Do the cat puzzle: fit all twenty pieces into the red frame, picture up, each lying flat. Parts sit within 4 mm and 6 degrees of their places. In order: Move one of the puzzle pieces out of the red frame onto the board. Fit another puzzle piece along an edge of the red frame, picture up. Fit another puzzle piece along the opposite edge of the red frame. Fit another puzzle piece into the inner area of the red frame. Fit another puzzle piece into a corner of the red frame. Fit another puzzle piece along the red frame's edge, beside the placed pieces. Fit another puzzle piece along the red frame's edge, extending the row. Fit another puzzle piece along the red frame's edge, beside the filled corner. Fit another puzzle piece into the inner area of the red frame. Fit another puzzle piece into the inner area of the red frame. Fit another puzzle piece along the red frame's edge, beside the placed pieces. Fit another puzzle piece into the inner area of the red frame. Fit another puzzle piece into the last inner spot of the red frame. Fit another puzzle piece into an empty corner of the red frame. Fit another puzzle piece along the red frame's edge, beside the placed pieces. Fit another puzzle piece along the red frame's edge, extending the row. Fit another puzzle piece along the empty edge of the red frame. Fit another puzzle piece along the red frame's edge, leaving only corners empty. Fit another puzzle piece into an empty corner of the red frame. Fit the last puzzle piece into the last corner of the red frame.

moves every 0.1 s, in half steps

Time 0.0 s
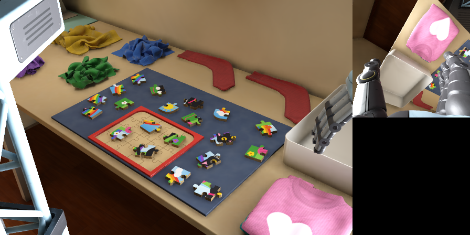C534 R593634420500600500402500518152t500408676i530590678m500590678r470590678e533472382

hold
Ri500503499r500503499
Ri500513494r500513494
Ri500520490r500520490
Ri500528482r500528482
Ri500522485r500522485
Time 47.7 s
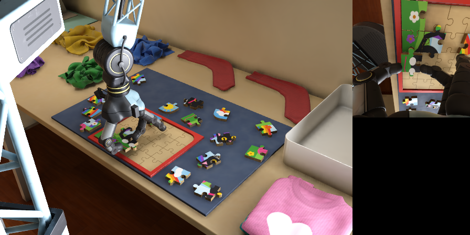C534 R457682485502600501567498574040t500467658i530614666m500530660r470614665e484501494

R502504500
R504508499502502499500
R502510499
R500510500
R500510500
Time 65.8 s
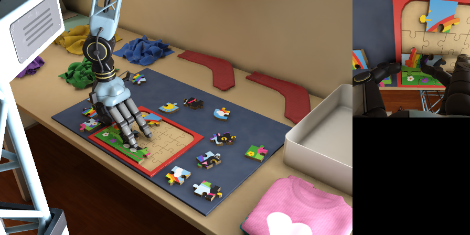C534 R444685511503600499574497433047t500463658i530616665m500534660r470615665e473505501

R500486500
R505478503500496500500i500504497r500504497
R513472507500490500500i500506495r500507495e487468501
R527474515500478500500i500506495r500507494e471462507
R540478522498468500500i500505495r500505495e455462514
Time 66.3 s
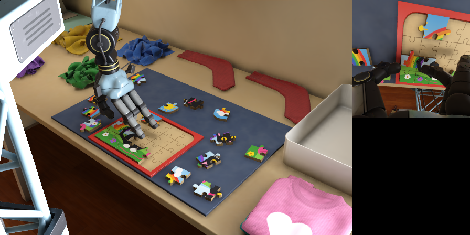C534 R448679513503600500581497442047t500463658i530621661m500534660r470621660e470498502

R547486528498462500500i500504496r500503497e439470520
R547492528500462502500i500504497r500503498e426480525
R545496527500464500500i500503497e415488529
R548496530500462500500i500505496e397498533
R562496540500450500500e395512532
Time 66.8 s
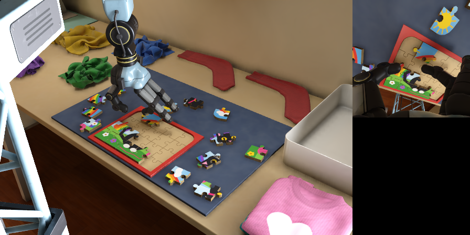C534 R461678520502600501596498473048t500463658i530624658m500534660r470625657e451493508

R579498548498436500500e429520522
R592498553499428498500e475526510
R600500555499424498500t500501500e512530503
R601500560500420500500e533532498
R601500560500420500500e547530493
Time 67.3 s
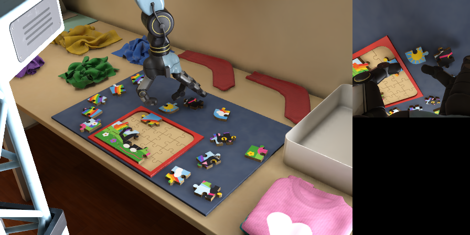C534 R485678535501600501591498541047t500464658i530625657m500534660r470625657e445500511

R596504554500426500500e551538492
R589508550500432500500
R567514539500446500500
R548514530502462499500
R529510517502478499500
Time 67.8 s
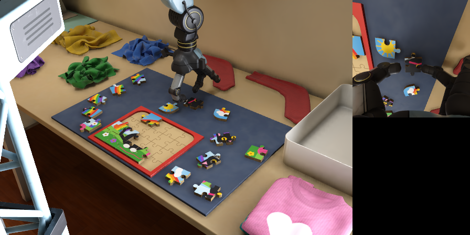C534 R503680546501600501560499580047t500464658i530625657m500534660r470625657e456510509

R513504507502490499500
hold
R500502500500500500500
hold
hold
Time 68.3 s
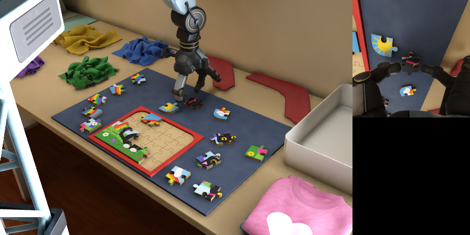C534 R504681547501600501558499581047t500464658i530625657m500534660r470625657e458512508

hold
R498508500
R498520500
R500526498
R500522500m500498500
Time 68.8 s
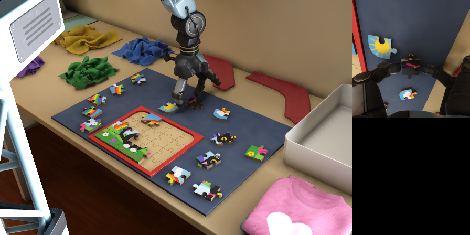C534 R504685546501600501558499581047t500464658i530625657m500534660r470625657e458515508

R500516500t500504500m500495500
R500510500m500495500
R500504500m500495500
Rm500499500
Rt500503499i500497502m500497499r500499501
Ri500495505r500496503
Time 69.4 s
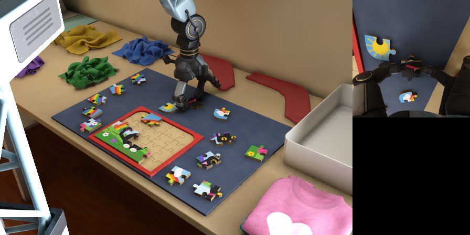C534 R504686546501600501558498581041t500467658i530624657m500531660r470625657e459517508

R500500500i500493506r500495504
R500494500i500493505r500496504
R500488500i500495504r500493505
R497474495500504500500i500496503
R491466487500512500500
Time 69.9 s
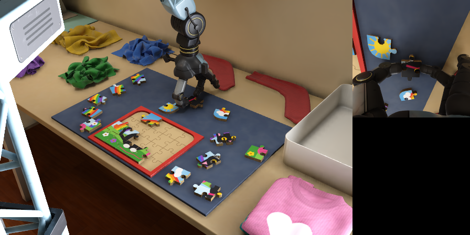C534 R504684546501600501559498581040t500467658i530616664m500531660r470615664e459514508

R478464472500528500500
R464472454500544500500t500502499i500498501r500499501
R448482434500564500500
R438488417500580500500e472456504
R428494406500592500500e482458500
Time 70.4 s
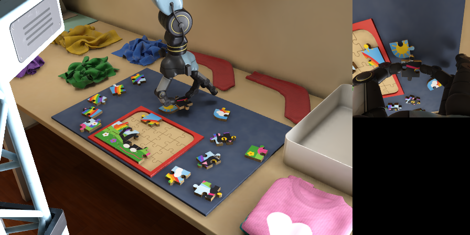C534 R493677533502600502589498546040t500467658i530613666m500531660r470613666e454501508

R426498406498592501500
R444500427498570501500
R466500455500542502500
R477502470500528502500
R478502472500526502500
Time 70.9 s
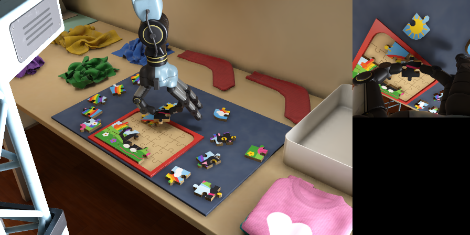C534 R481677516502600500600498491040t500467658i530613666m500531660r470613666e459494505

R478500472500526500500
R480500472500526500500
R479502468498528501500
R475504467500530502500
R471506466500532502500e614510439
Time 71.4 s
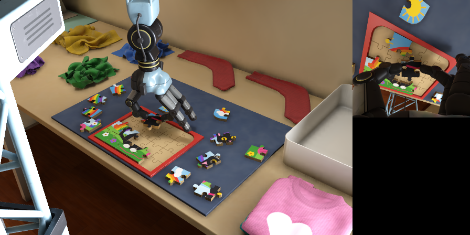C534 R474678509502600499594498467040t500467658i530613666m500531660r470613666e474493499

R476506463502536500500e605518441
R474508463502534500500e567520461
R469510468500532500500e551522469
R469516466500534502500e558534463
R479516468500532502500
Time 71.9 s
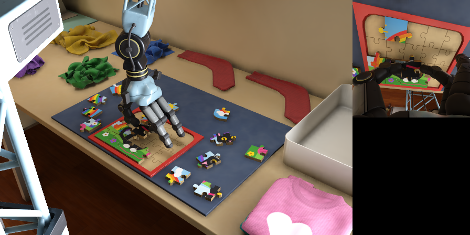C534 R467680500502600499580498440040t500467658i530613666m500530660r470613666e494499487

R488510481502520500500
R492506492
hold
hold
hold
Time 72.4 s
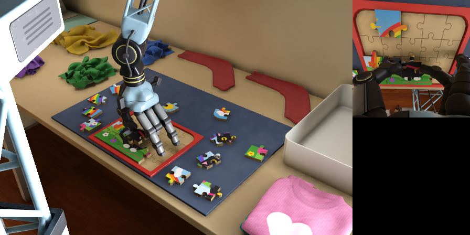C534 R466682497501600499574499433040t500467658i530613666m500531660r470613666e499503483

hold
hold
R501504502498500500500
R503506503496498499500
R501508502496498499500
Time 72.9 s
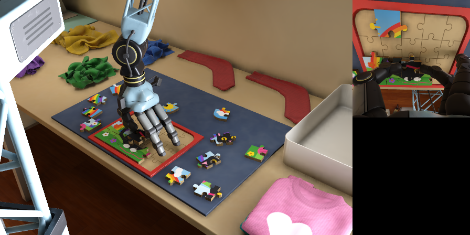C534 R466682497501600498574498433040t500467658i530613666m500531660r470613666e497503485

R500510502
R500510500
R500508498m500498499
R500506500t500501500m500499500
R500504500t500499500m500501500
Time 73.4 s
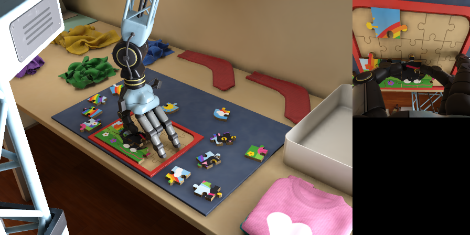C534 R466685497502600497575497433040t500467658i530613666m500531660r470613666e496504487

R500502500
Rt500498500m500502500
R500500500t500497500i500505497m500503500r500505497
Ri500508494r500508494
Ri500509493r500508493
